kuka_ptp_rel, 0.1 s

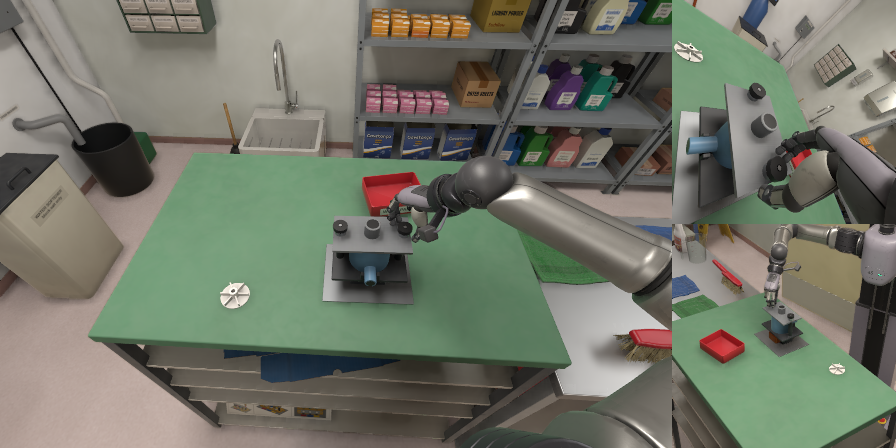R joints 106 93 77 120 -100 -57 18, 450 -305 156, 1 0 -100, 98 20 1, 40, tips 12 13 104, 21 66 106, 5 65 105, -8 35 52. Torso joints 826. Base. Head -22 48. Camera 123 -32 617, 62 -25 -74, -38 -93 0

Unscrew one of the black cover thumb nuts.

PTP_REL {A1 0.00, A2 -0.71, A3 -0.04, A4 -0.54, A5 0.01, A6 0.09, A7 0.20}
GRIP(40.4)
SET_ring({ring_x 0.0, ring_y -0.6, ring_z 1.8})
